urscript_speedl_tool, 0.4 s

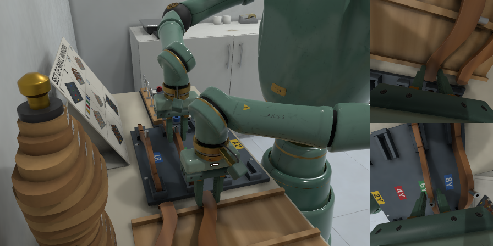R -21 416 674, -1 100 0, -96 -1 -28, 26. L 50 447 472, 0 100 0, -96 0 -28, 29. Base. Camera 487, 0 49 87, 100 0 0

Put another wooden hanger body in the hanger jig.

speedl(in_tool([0.000, 0.000, -0.016, 0.00, 0.00, 0.00]), a=5) # right
rq_move(163) # right
speedl(in_tool([-0.016, 0.016, -0.089, -0.57, 0.00, 0.00]), a=5) # left
rq_move(208) # left
set_base([0.000, 0.000, 0.000])
